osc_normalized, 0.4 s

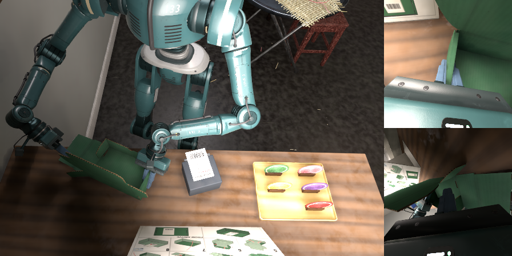R 523 -178 89, 16 71 -69, -17 -66 -73, 0. L 508 93 27, 62 -7 -78, -11 -99 0, 9. Base. Camera 755 301 939, -50 -12 -86, -30 95 5

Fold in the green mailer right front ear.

[0.088, -0.028, 0.002, 0.000, 0.000, 0.000, 1.00, 0.000, 0.000, 0.000, 0.000, 0.000, 0.000, 0.90, 0.000, 0.000, 0.000]
